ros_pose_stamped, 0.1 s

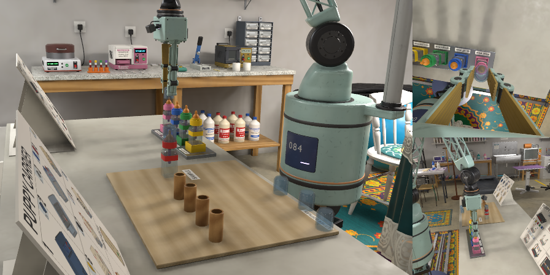R 374 -403 172, 0 0 -100, -28 -96 0, 34. Base. Camera 1316 834 418, -65 -71 -26, -75 67 3
pose: {position: {x: 0.3739, y: -0.4033, z: 0.1716}, orientation: {x: -0.990, y: 0.143, z: -0.002, w: 0.000}}
gripper: {position: 0.0338}
base: {forward: 0.0000, left: 0.0000, turn_left: 0.000}

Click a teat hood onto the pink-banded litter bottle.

pose: {position: {x: 0.3747, y: -0.4039, z: 0.1596}, orientation: {x: -0.990, y: 0.143, z: 0.000, w: 0.002}}
gripper: {position: 0.0000}
base: {forward: 0.0000, left: -0.0001, turn_left: 0.000}
